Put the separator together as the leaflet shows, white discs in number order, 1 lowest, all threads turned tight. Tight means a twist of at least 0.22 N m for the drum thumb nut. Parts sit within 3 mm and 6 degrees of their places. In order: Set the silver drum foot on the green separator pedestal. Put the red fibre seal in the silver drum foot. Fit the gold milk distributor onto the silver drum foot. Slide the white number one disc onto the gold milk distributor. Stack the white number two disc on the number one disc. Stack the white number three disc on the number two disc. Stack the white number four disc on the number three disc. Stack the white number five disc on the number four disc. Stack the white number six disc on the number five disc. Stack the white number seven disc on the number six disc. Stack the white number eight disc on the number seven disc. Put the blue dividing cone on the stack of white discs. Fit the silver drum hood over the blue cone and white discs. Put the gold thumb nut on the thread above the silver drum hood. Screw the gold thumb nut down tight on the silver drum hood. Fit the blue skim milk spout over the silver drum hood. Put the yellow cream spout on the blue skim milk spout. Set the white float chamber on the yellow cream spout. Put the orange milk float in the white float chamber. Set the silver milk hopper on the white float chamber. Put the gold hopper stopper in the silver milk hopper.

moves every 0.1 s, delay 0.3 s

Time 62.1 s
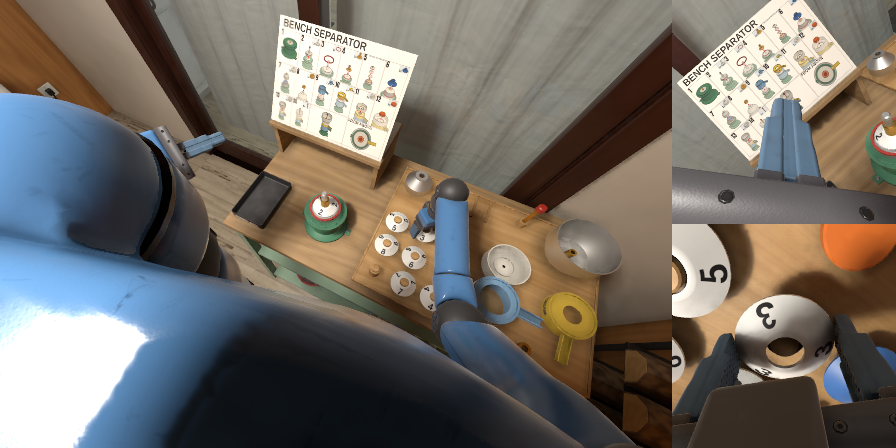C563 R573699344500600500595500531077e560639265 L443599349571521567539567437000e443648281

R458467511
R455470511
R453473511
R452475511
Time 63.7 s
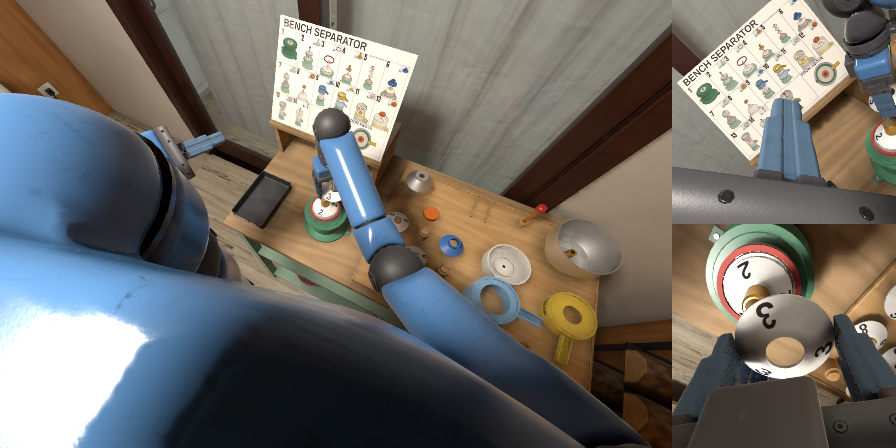C563 R496660358502600499595499531077e527619286 L443599349571521567539567437000e443648281

R500524499
R500516499
R500508500
hold
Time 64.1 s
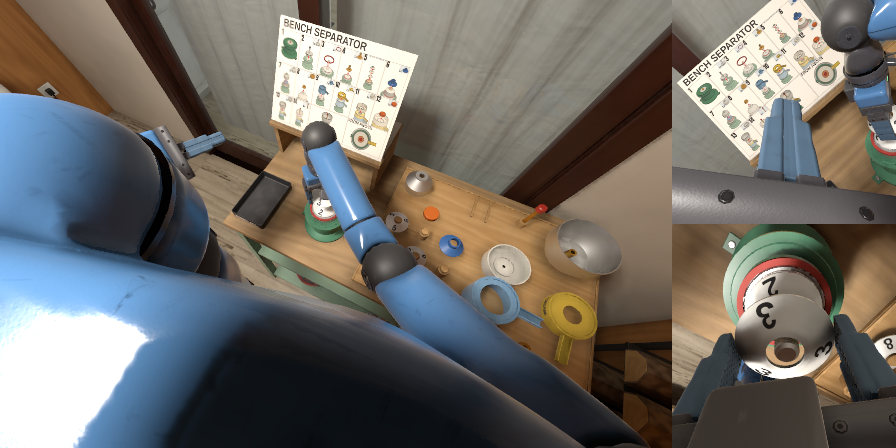C563 R491671358501600499595499531077e524617287 L443599349571521567539567437000e443648281

hold
hold
R501502500
R501505500499501501500
R501509500
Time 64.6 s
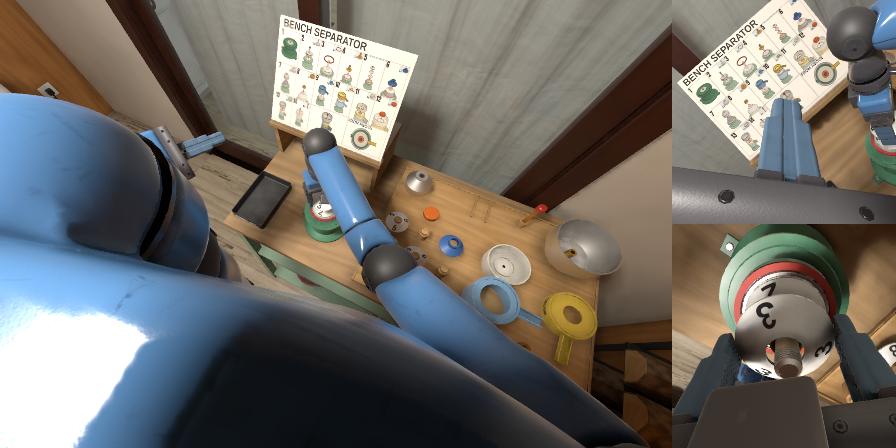C563 R491674358501600500595499531077e524617286 L443599349571521567539567437000e443648281

R501513500500500500500
R500516500
R500515499500500500510
R500510500500500500509
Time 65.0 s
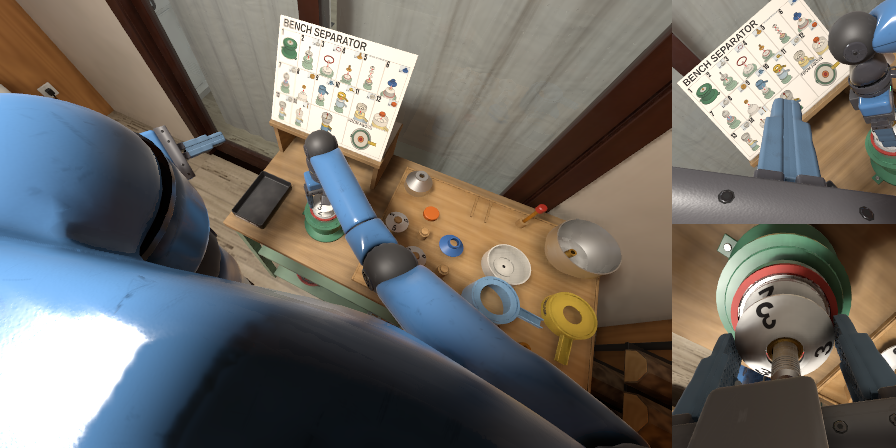C563 R491677359500600499595500530077e524617287 L443599349571521567539567437000e443648281

R500505500
hold
hold
hold
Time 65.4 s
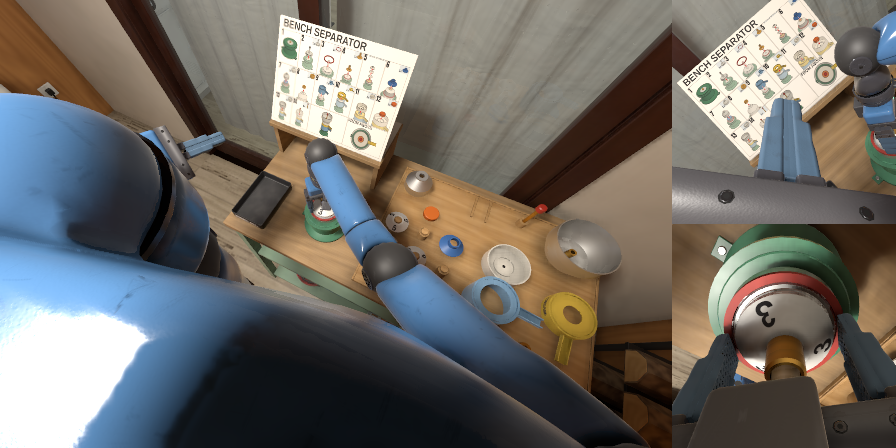C563 R491682359501600499595500530087e524616287 L443599349571521567539567437000e443648281

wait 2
R500492500
R501484499
R503479497
R506479494
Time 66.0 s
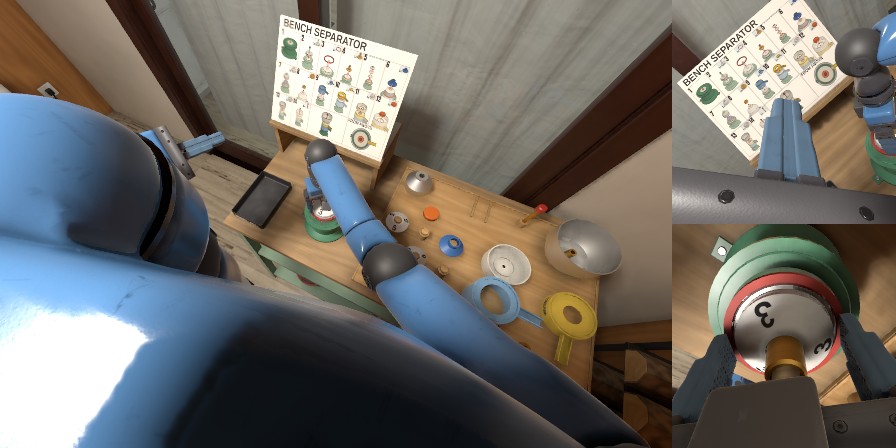C563 R491682358501600499595500530086e524616287 L443599349571521567539567437000e443648281

R514483488
R523491480500500500500
R531500473
R536507468
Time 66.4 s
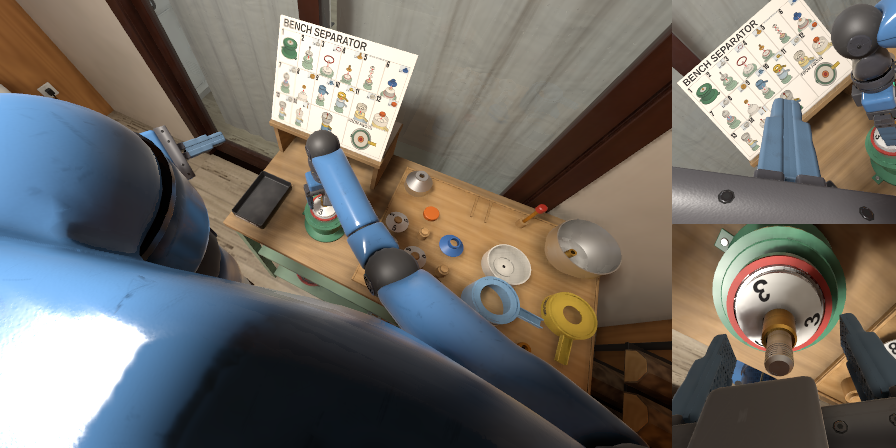C563 R493673357501600499595500530086e525619285 L443599349571521567539567437000e443648281

R539511467500500500500
R539512467
R539513468
R540514468
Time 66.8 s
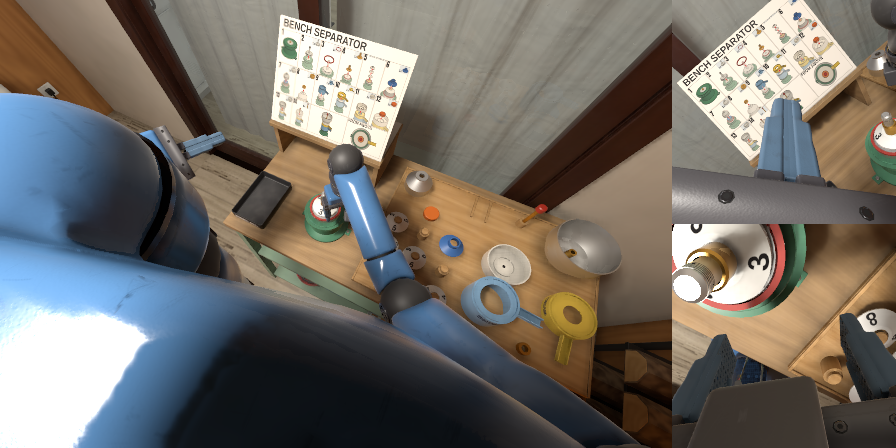C563 R507674345500600500595500530086e533631274 L443599349571521567539567437000e443648281

R539514469
R539513469500500500500
R540512468
R540511468
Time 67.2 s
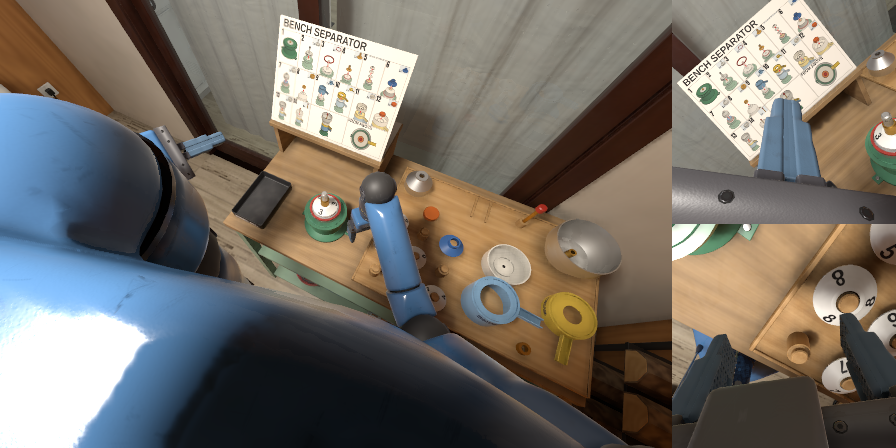C563 R523679332500600500595500530086e543642258 L443599349571521567539567437000e443648281

R539510469
R539510469
R540509468
R540508467
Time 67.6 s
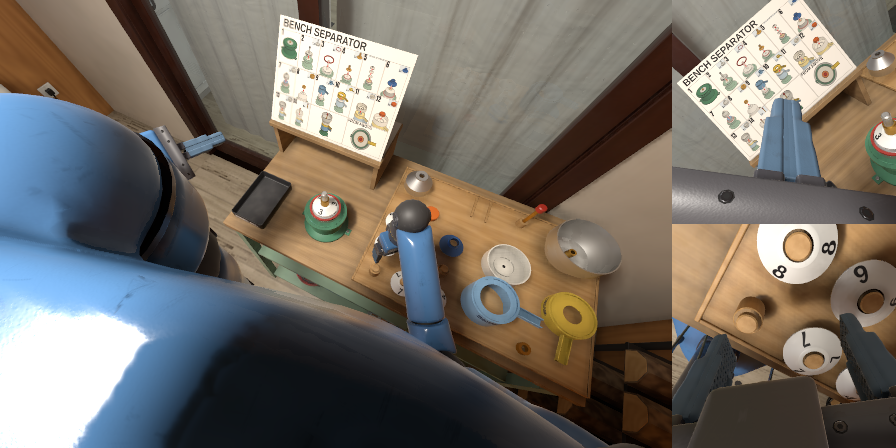C563 R542685317499600500595500530086e551648242 L443599349571521567539567437000e443648281

R539509467
R537509469
R531510474
R524512479
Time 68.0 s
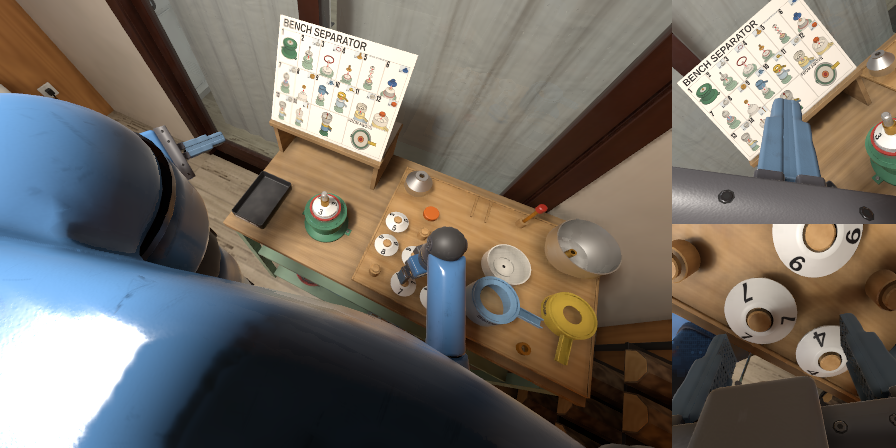C563 R560689302499600500595501530086e554650227 L443599349571521567539567437000e443648281

R514512487
R506511495
R502506499
R500502500
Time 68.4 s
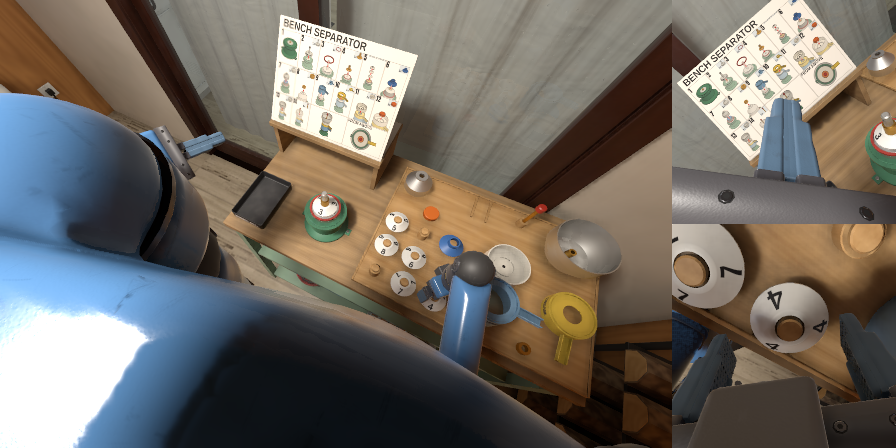C563 R572693291499600500595501530086e552650216 L443599349571521567539567437000e443648281

hold
hold
R500503500
R500507500
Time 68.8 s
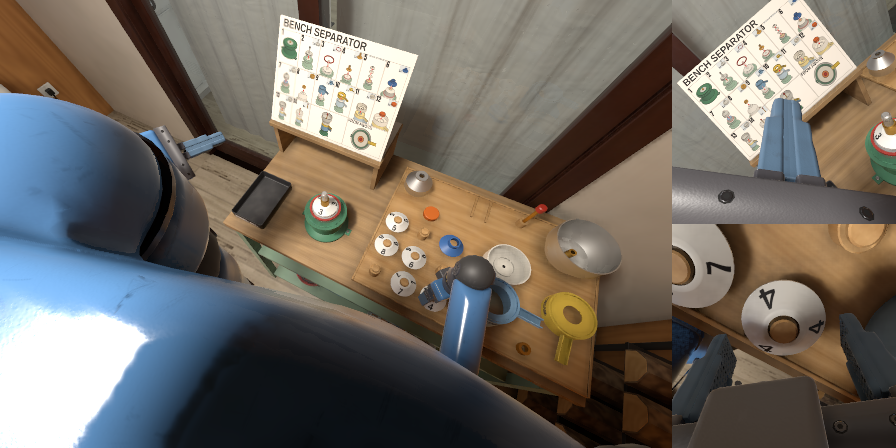C563 R573696291500600500595500530086e551650215 L443599349571521567539567437000e443648281

R500511499
R500515500
R500515500
R500511500500500500488
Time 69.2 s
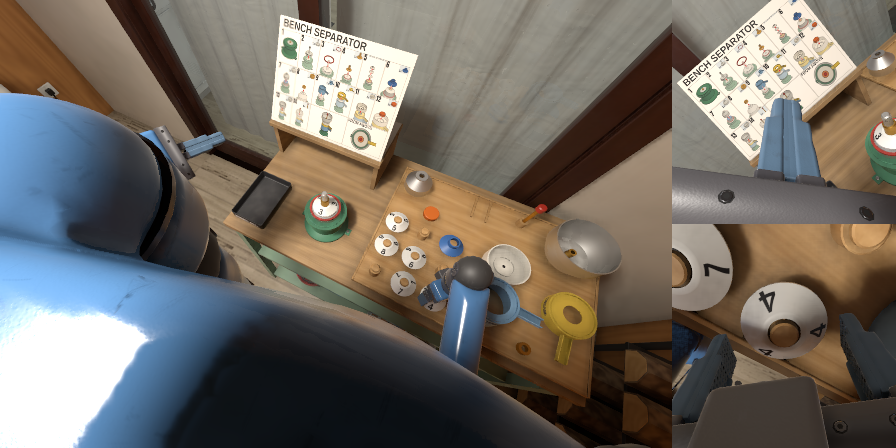C563 R573698291500600500595500530086e551650215 L443599349571521567539567437000e443648281

R500507500
R500503500
hold
hold
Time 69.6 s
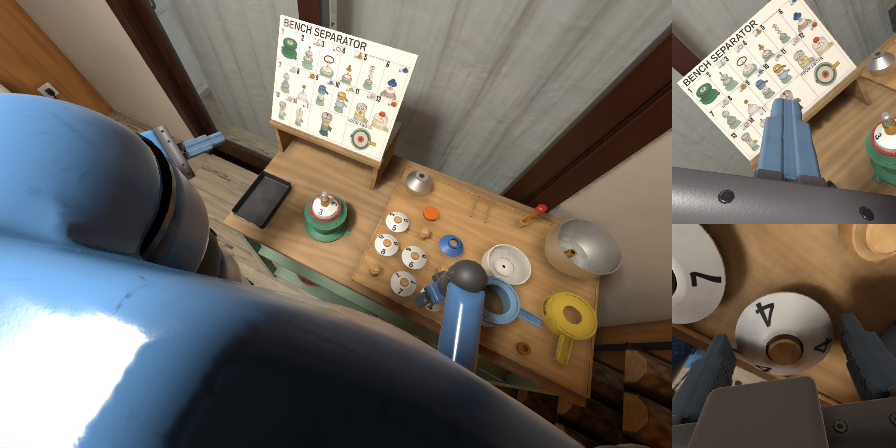C563 R573704291500600500595500530086e551650214 L443599349571521567539567437000e443648281

R500500500
R500500500500500500496
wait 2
R500492500
R500483500
R497474503
R491469506501500500500
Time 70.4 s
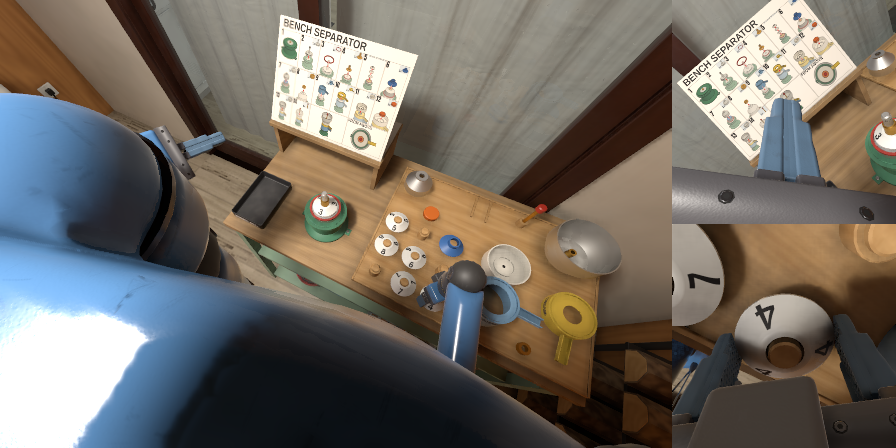C563 R573704291500600500595500530077e551650214 L443599349571521567539567437000e443648281

R481468514502500500500
R471469522503499500500
R465472528505499500500
R462476530506500501500
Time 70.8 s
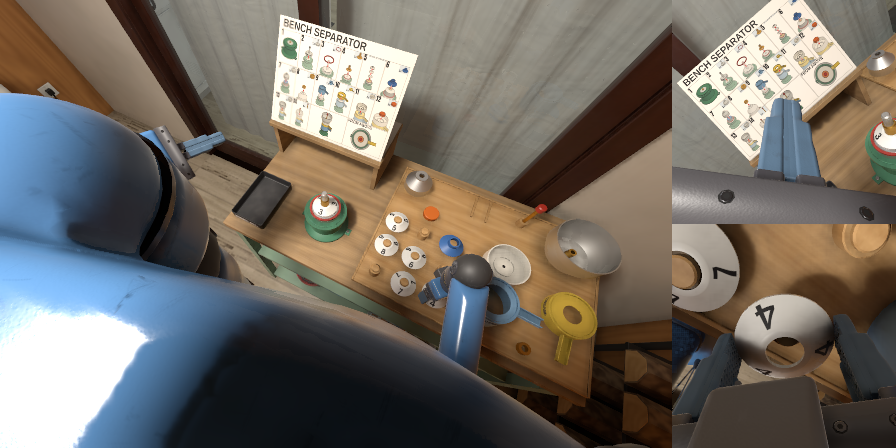C563 R571694292500600501595500530077e552650216 L443599349571521567539567437000e443648281

R461480532505500502500
R460482533505500502500
R460483534504500502500
R460483534504500502500
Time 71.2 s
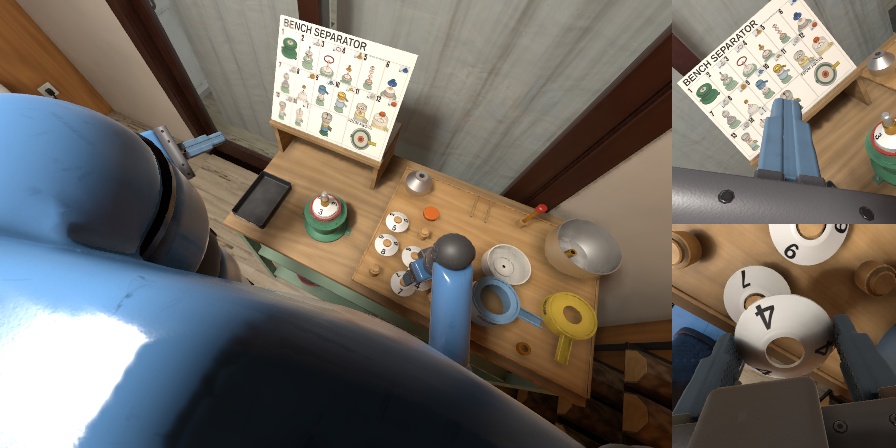C563 R556682303501600507595497531077e554650224 L443599349571521567539567437000e443648281

R460484535503500503500
R461485535502500503500
R461484534
R461484534500500501500
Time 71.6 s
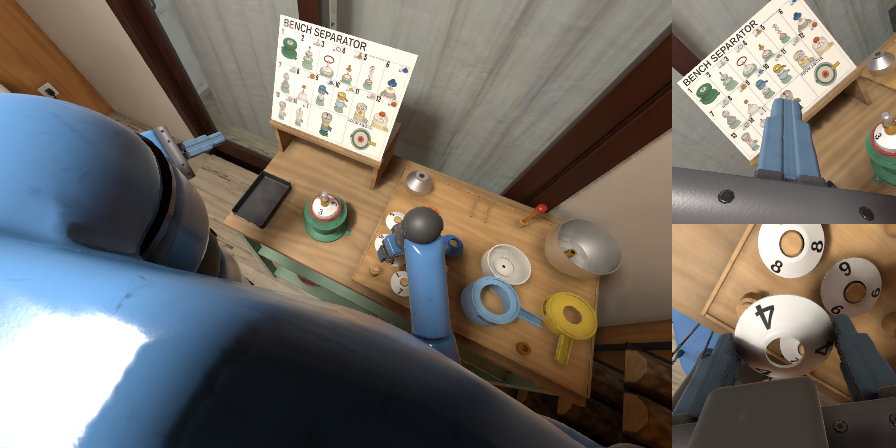C563 R539674318499599513595497531077e551649238 L443599349571521567539567437000e443648281

R461485534499500501500
R461486534497500501500
R461487533495500500500
R461488532494500499500
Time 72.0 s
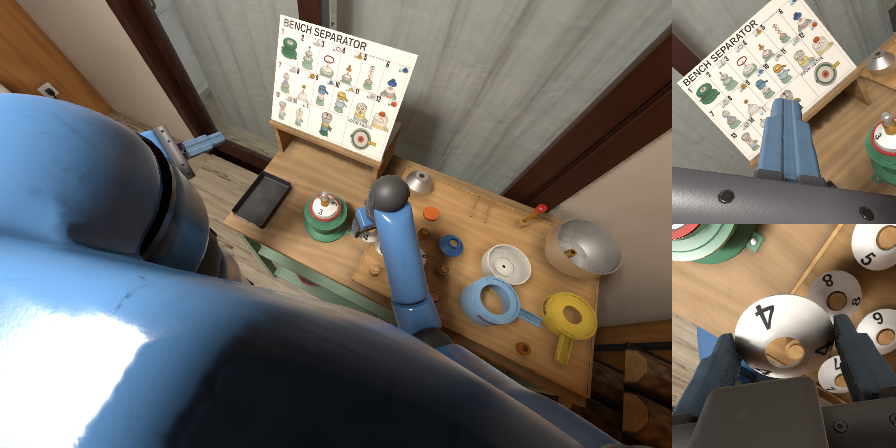C563 R521667333496599514595499530077e544643255 L443599349571521567539567437000e443648281

R463491530493499498500
R466495528493499497500
R473503522495500498500
R482512514498500499500
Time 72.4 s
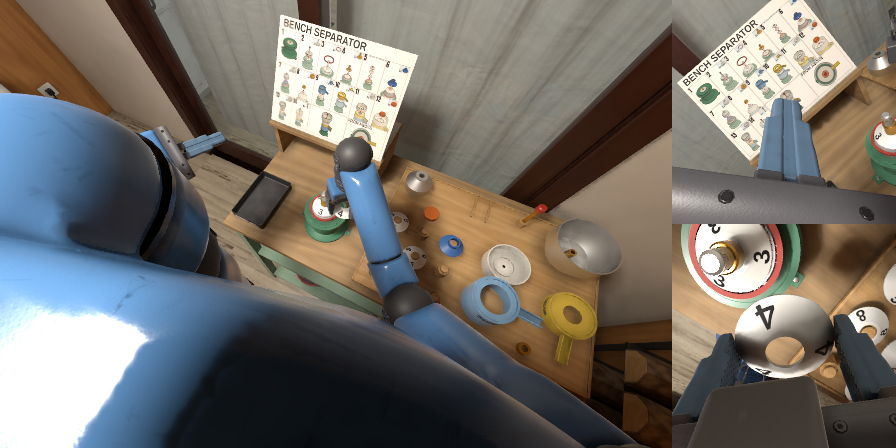C563 R506662346496600508595501530077e533631274 L443599349571521567539567437000e443648281

R492522507499500500500
R498527502
R500524500
R501516500
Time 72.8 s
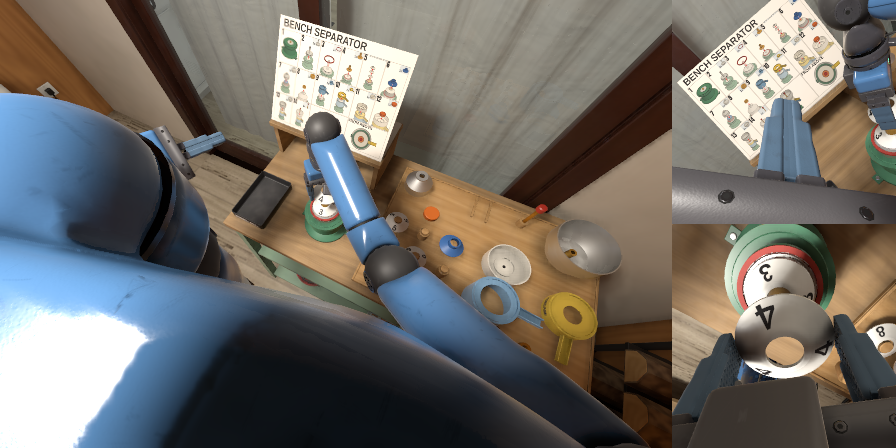C563 R492663357500600499595500531077e525617286 L443599349571521567539567437000e443648281

R501507500
R500502500
hold
hold
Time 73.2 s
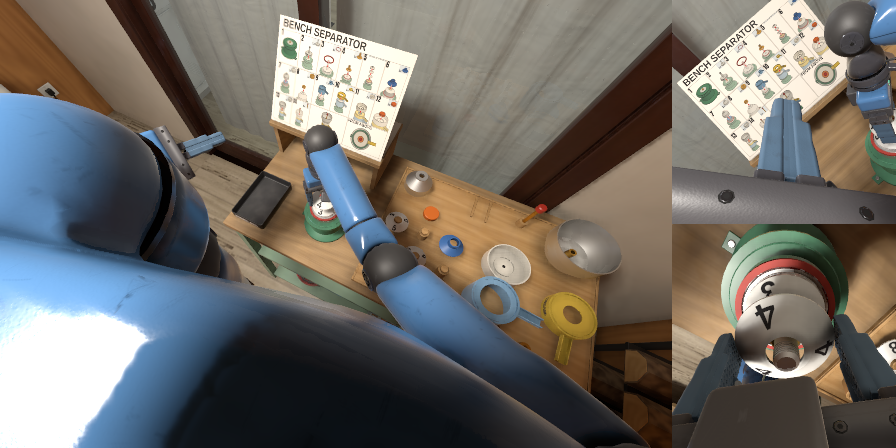C563 R491673358500600498595501531077e524617287 L443599349571521567539567437000e443648281

R501504500
R501508500
R501511500
R500512500501500499500
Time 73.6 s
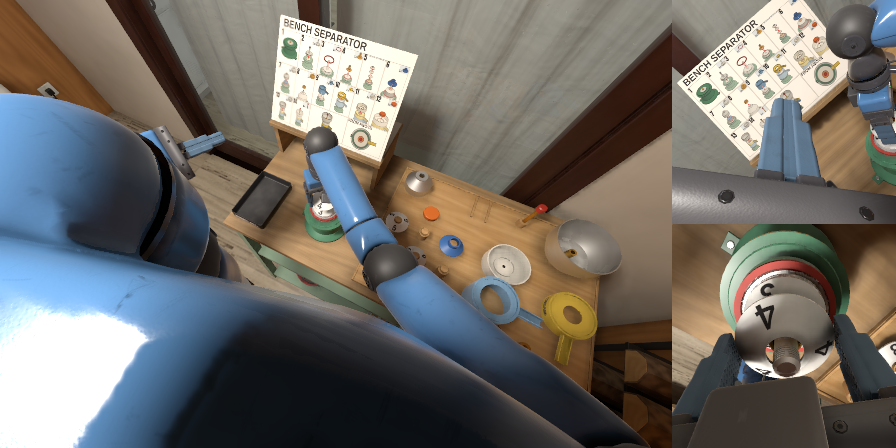C563 R491673358500600498595500531077e524617286 L443599349571521567539567437000e443648281

R500512500
R500512500500500500510
R500508500500500500509
R500504500
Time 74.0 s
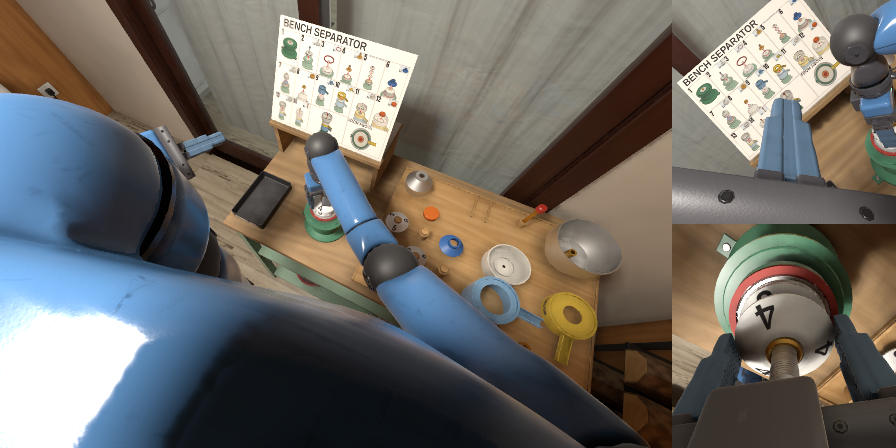C563 R491678358501600499595500531077e524617286 L443599349571521567539567437000e443648281

hold
hold
hold
hold
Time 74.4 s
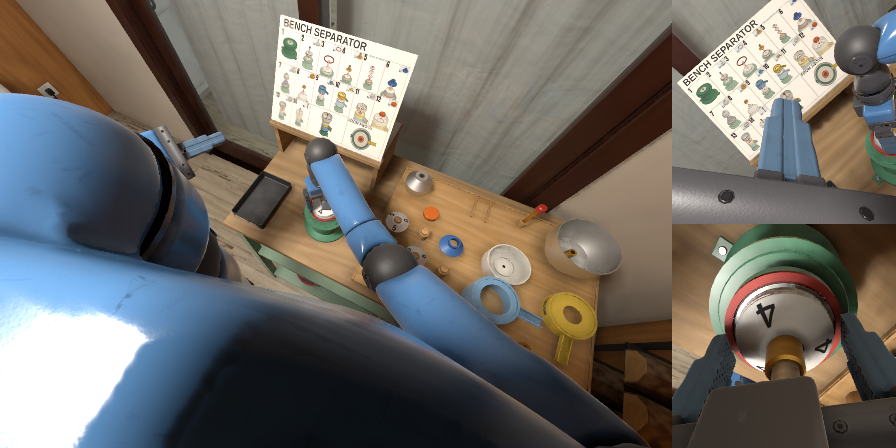C563 R491682358501600499595499531086e524617286 L443599349571521567539567437000e443648281

hold
R500492500
R500485500
R502479498
R505477495
R511482490
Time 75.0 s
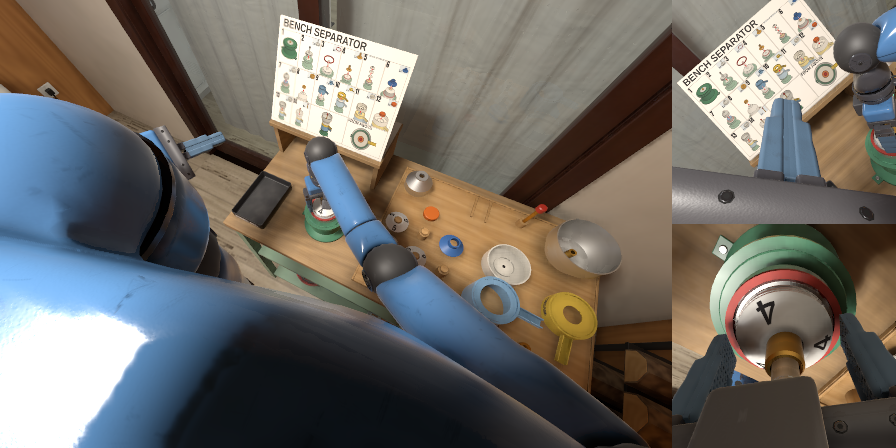C563 R491679358501600499595499531086e524617286 L443599349571521567539567437000e443648281

R519490485
R530499483
R539507484500500501500
R544514489
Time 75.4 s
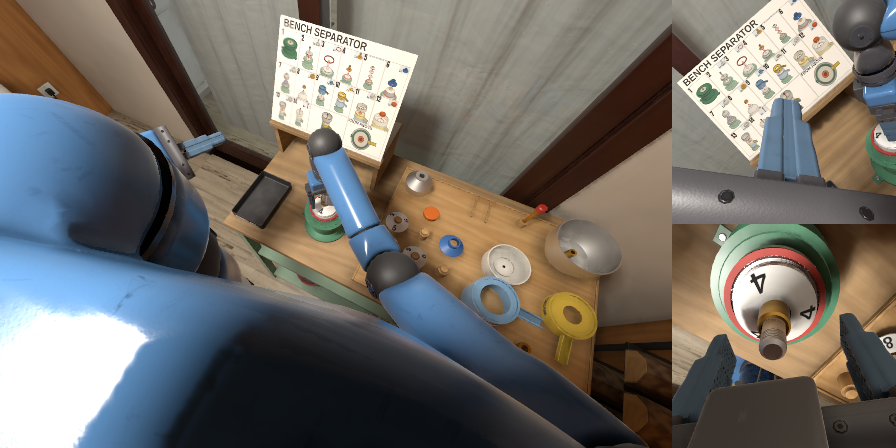C563 R495671355501600499595499531086e526620284 L443599349571521567539567437000e443648281

R546517495
R546518502
R546518506
R547517508
